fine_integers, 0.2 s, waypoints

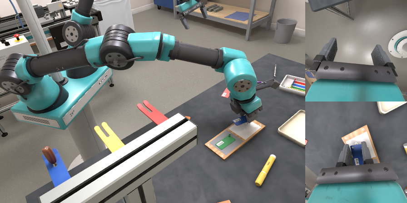R 891 -88 57, 27 22 -94, 64 -77 0, 29. L 620 346 234, 44 -9 -89, -75 -58 -32, 94. Camera 818 -730 610, -32 72 -62, 94 33 -11
89064,-8763,5717,-28010,-10220,-5011,2895,62031,34604,23355,-25953,13642,-6724,9400

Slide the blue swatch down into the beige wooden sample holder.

89312,-9043,5279,-28035,-10221,-5045,18,62037,34606,23352,-25952,13646,-6720,9400
